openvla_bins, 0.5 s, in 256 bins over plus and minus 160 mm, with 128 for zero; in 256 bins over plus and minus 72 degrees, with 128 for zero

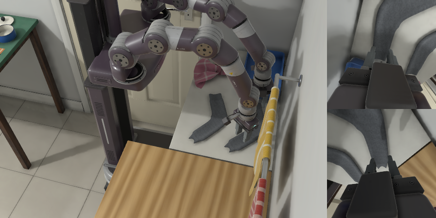R 319 104 1502, 5 66 75, 55 61 -57, 36. L 406 -21 1605, 4 73 68, -100 2 4, 36. Base. Camera 2070, -4 -66 -75

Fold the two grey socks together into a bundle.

127 139 148 128 128 128 98 128 141 145 128 130 130 98 128 128 128
